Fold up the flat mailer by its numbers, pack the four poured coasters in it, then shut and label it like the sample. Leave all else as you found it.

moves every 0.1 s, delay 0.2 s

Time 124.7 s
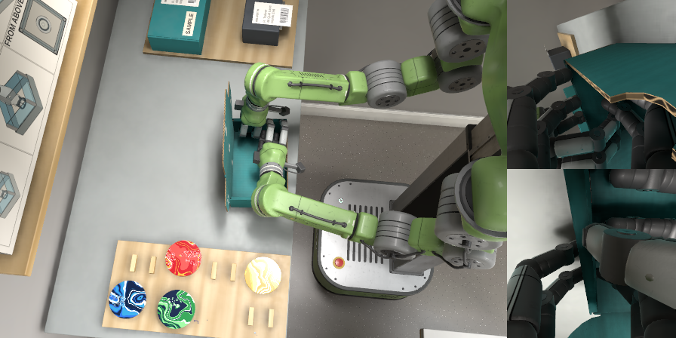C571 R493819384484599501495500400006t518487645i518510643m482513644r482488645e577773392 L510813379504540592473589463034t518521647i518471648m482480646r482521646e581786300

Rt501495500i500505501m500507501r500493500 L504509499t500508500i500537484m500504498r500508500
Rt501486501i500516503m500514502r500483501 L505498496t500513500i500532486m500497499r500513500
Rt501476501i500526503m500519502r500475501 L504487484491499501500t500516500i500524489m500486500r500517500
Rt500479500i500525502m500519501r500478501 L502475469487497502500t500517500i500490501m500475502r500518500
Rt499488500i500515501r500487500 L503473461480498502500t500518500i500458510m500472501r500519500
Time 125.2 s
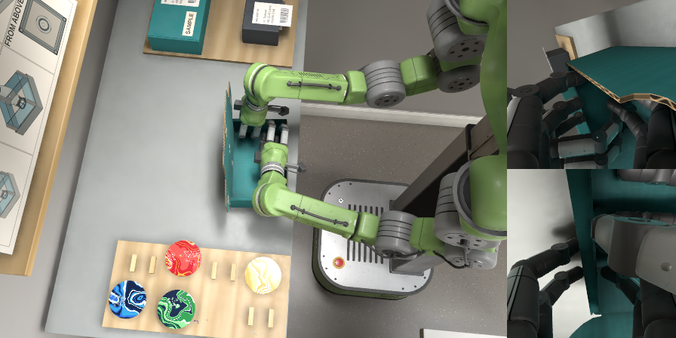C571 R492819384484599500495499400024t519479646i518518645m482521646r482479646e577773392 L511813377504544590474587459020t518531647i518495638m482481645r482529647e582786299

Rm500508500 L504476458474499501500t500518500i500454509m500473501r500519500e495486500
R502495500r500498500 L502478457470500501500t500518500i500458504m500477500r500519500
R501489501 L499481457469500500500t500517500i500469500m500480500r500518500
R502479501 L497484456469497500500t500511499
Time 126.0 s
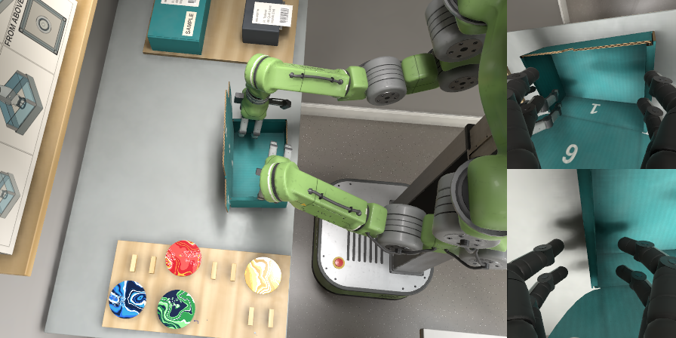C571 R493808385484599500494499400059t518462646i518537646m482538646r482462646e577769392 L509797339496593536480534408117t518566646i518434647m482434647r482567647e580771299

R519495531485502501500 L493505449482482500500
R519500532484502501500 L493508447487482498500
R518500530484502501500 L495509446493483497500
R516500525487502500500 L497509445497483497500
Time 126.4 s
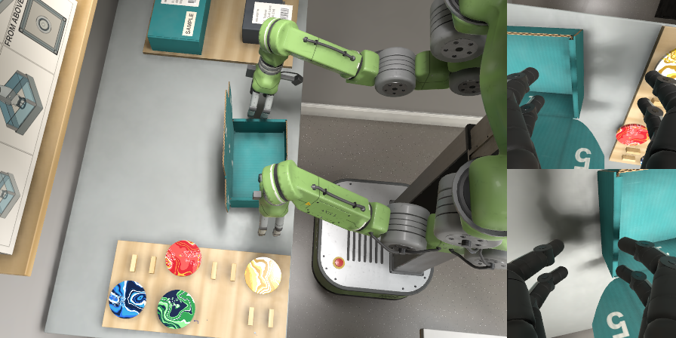C571 R501803396482596480492478403059t518462646i518537646m482538646r482462646e583766396 L506799317491599505504506400118t518567646i518433647m482433647r482567647e580767299

R513500519491502500500 L498510445499483496500
R508500511495501500500 L498512447499484496500
R503500504498500500500 L498514449499485497500
L499519463499489498500
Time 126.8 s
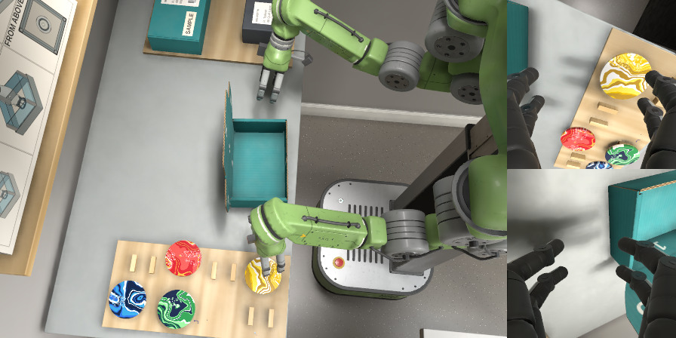C571 R506802406480591464489461408059t518462646i518537646m482538646r482462646e588765400 L504803294497600501529502404118t518567646i518433647m482433647r482567647e579766296

L500523482499494499500
L501517494
L501506498
hold
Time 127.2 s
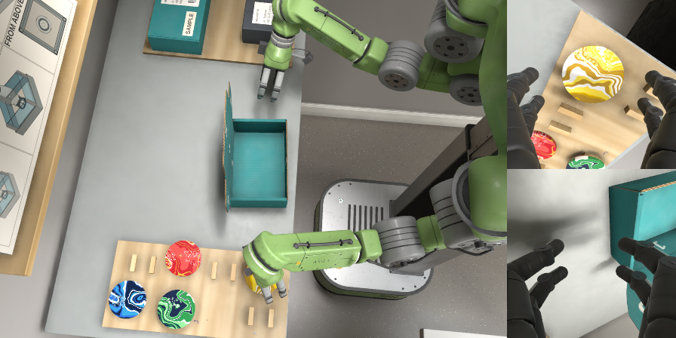C571 R506803406480591463489460409059t518462646i518537646m482538646r482462646e588765400 L504812281500600500542500409118t518567646i518433647m482433647r482567647e577770293

hold
hold
hold
Re497516501 Le498504500
R503499499
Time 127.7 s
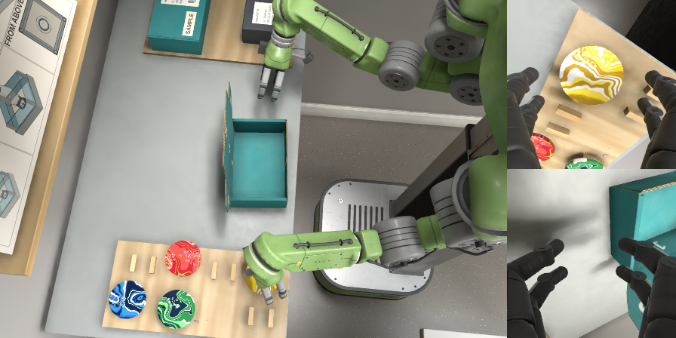C571 R507803406480591463489460409059t518462646i518537646m482538646r482462646e588765400 L504812281500600500542500409118t518567646i518433647m482433647r482567647e577771293

hold
hold
hold
L500508499t500496500i500503500m500502500r500498500
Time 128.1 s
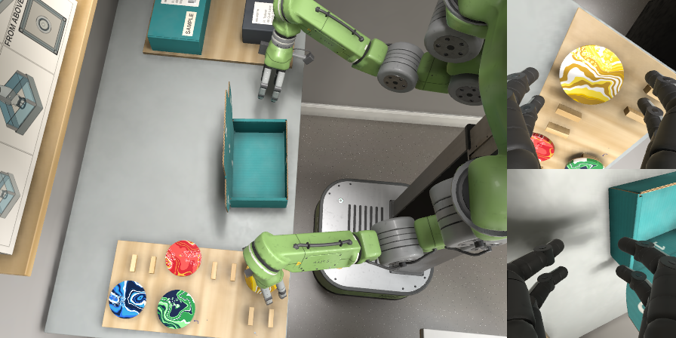C571 R507802406480591463489461409059t518462646i518537646m482538646r482462646e588767400 L504812281500600500542500409118t518567646i518433647m482433647r482567647e577772293

L500516498t500490500i500509500m500508500r500492500
L500517498t500488500i500512500m500511500r500489500
L500514499t500491500i500511500m500510499r500490499
L501508499t500494500i500512500m500510499r500490499
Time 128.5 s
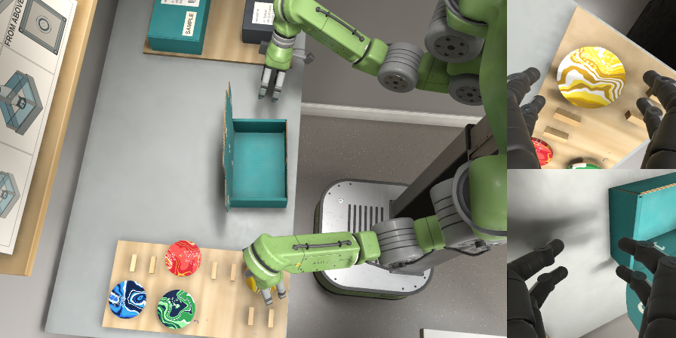C571 R507802406480591463489460409059t518462646i518537646m482538646r482462646e588767400 L504816280500600500542500409110t518563647i518437647m482436647r482564647e577774293

Lt500496500i500512500m500511500r500489500
Lt500495500i500512500m500512500r500488500
Lt500494500i500498500m500512500r500487500
Lt500492500m500499500r500501500
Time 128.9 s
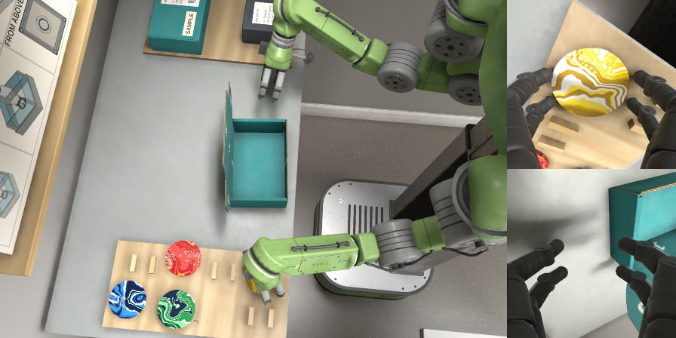C571 R507802406480591463489461409059t518462646i518537646m482538646r482462646e588767400 L503820280500600500542500409086t518553647i518451647m482450646r482551646e577776293

Lt500491500
Lt500501500i500504500m500504500r500496500
Lt500498500i500512499m500513499r500487499
Lt500497500i500513499m500514499r500485499
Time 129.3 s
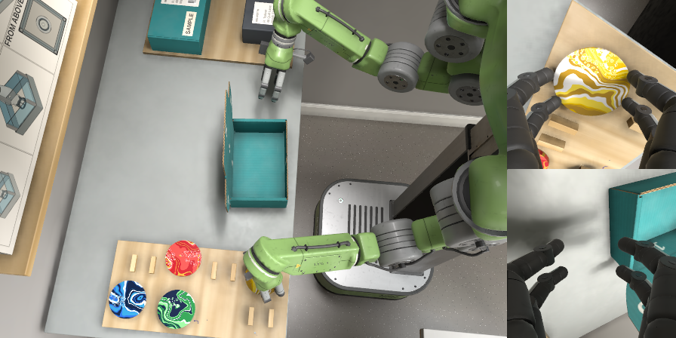C571 R507802406480591463489461409059t518462646i518537646m482538646r482462646e588767400 L504820280500600499542500409080t518546647i518450647m482454647r482548647e577776293

Lt500495500i500511499m500513499r500487499
Lt500494500i500510500m500513499r500486499
Li500511500m500515499r500485499
Lt500495500i500512500m500516499r500483499
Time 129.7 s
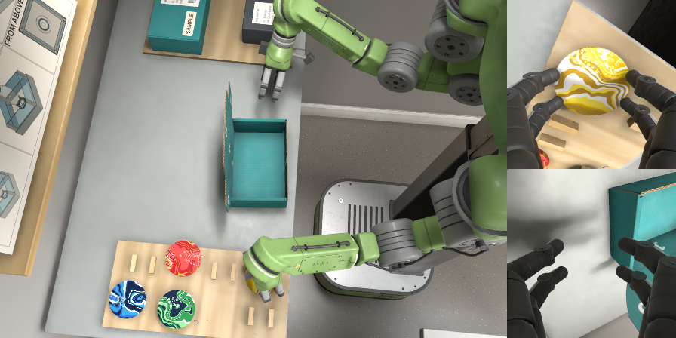C571 R507802406480591463489460409059t518462646i518537646m482538646r482462646e588767400 L503819280499600499542500409072t518545647i518457646m482458646r482544646e577776293

Lt500494500i500514499m500517498r500481498
Li500515499m500518498r500480498
Lt500492499i500516498m500520497r500478497
L502501500t500491499i500518498m500521497r500477497
L502493500t500490499i500519497m500523496r500475496
L501481501i500520497r500474496
Re498508501 L500467508500501500500t500489499
